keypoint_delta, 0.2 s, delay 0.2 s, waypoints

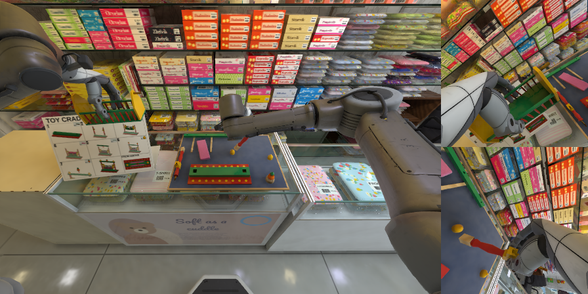R 142 406 547, 58 81 2, 1 -3 100, 13, tips 16 34 134, 25 63 136, 7 64 135, -11 46 60. L -359 242 438, 0 100 -1, 10 -1 -100, 50, tips 13 -17 133, 26 -87 135, 7 -81 135, -11 -47 60. Base. Head 0 43. Camera 1479, 0 68 73, 100 0 0

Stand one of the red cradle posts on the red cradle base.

R455534454550451505550453479t500516495i498491497m499492497r500499501 L500500500498500514502500486t496485497i500510499m500501500r500500500 B500500500 E501500
